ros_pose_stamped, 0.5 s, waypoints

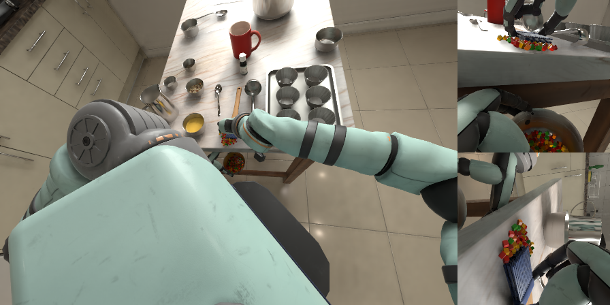R 267 303 811, 46 42 -79, -67 74 0, 20, tips 12 17 104, 13 61 105, 5 38 52. L 190 239 709, 53 -60 -59, -74 -67 2, 76, tips 12 7 104, 17 -82 105, 3 -80 106. Head 52 60. Camera 150 54 1243, 9 39 -92, 76 -62 -19
right_pose: {position: {x: 0.2669, y: 0.3031, z: 0.8109}, orientation: {x: -0.338, y: 0.883, z: 0.119, w: 0.304}}
right_gripper: {position: 0.0199}
right_thumb: {thumb_x: 0.0120, thumb_y: 0.0171, thumb_z: 0.1042}
right_index: {index_x: 0.0126, index_y: 0.0613, index_z: 0.1051}
right_middle: {middle_x: 0.0055, middle_y: 0.0380, middle_z: 0.0523}
left_pose: {position: {x: 0.1895, y: 0.2387, z: 0.7094}, orientation: {x: 0.818, y: -0.357, z: 0.409, w: 0.189}}
left_gripper: {position: 0.0758}
left_thumb: {thumb_x: 0.0121, thumb_y: 0.0074, thumb_z: 0.1041}
left_index: {index_x: 0.0175, index_y: -0.0825, index_z: 0.1047}
left_middle: {middle_x: 0.0033, middle_y: -0.0796, middle_z: 0.1059}
head: {pan: 0.900, tilt: 1.052}

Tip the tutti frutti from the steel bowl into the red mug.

right_pose: {position: {x: 0.2630, y: 0.2991, z: 0.8103}, orientation: {x: -0.346, y: 0.880, z: 0.120, w: 0.303}}
right_gripper: {position: 0.0045}
right_thumb: {thumb_x: 0.0127, thumb_y: 0.0240, thumb_z: 0.1031}
right_index: {index_x: 0.0135, index_y: 0.0539, index_z: 0.1040}
right_middle: {middle_x: 0.0055, middle_y: 0.0380, middle_z: 0.0522}
left_pose: {position: {x: 0.1892, y: 0.2390, z: 0.7088}, orientation: {x: 0.817, y: -0.361, z: 0.408, w: 0.190}}
left_gripper: {position: 0.0614}
left_thumb: {thumb_x: 0.0126, thumb_y: -0.0127, thumb_z: 0.1072}
left_index: {index_x: 0.0168, index_y: -0.0669, index_z: 0.1059}
left_middle: {middle_x: 0.0036, middle_y: -0.0732, middle_z: 0.1056}
head: {pan: 0.899, tilt: 1.050}
